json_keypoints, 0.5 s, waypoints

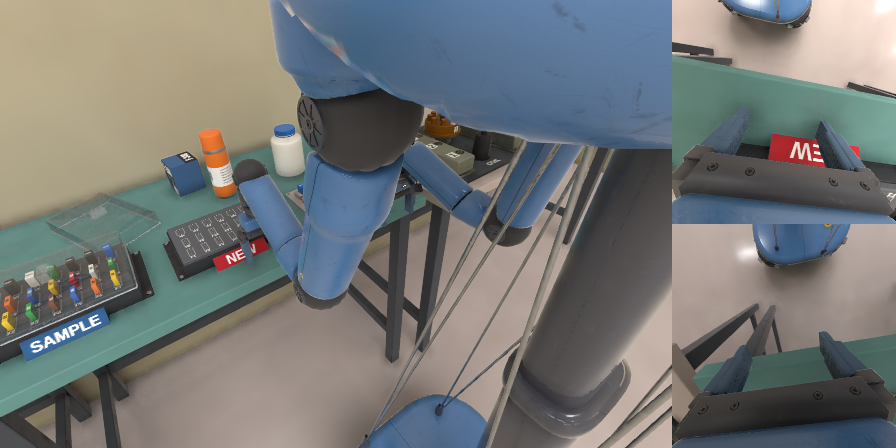R 429 -170 23, 0 0 -100, 0 100 0, 94. L 520 198 24, 0 0 -100, 0 100 0, 94. Base. Camera -177 411 614, 68 -42 -60, -56 -82 -6
{"right": {"points": [428.4, -169.9, 143.3, 428.5, -226.9, 23.3, 428.5, -112.9, 23.3]}, "left": {"points": [520.0, 198.2, 143.7, 520.0, 255.2, 23.7, 520.0, 141.2, 23.7]}, "base": [0.0, 0.0, 0.000]}

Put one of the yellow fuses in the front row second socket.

{"right": {"points": [428.6, -169.9, 160.8, 428.8, -226.9, 40.8, 428.8, -112.9, 40.8]}, "left": {"points": [520.0, 198.2, 162.0, 520.0, 255.2, 42.0, 520.0, 141.2, 42.0]}}
